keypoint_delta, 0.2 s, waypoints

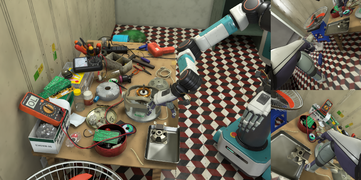R 116 841 831, 0 100 0, -99 0 15, 93, tips 15 -9 122, 22 103 119, 6 97 123, -9 32 78, -18 32 70. L 469 788 746, 1 100 1, 78 -2 62, 93, tips 15 10 122, 21 -103 119, 4 -105 123, -13 -106 119, -28 -102 98. Camera 976, 0 64 76, 100 0 0

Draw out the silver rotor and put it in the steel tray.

R499501500501500500501500498t500499500i502501500m500509499r500499499l500499499 L499500500
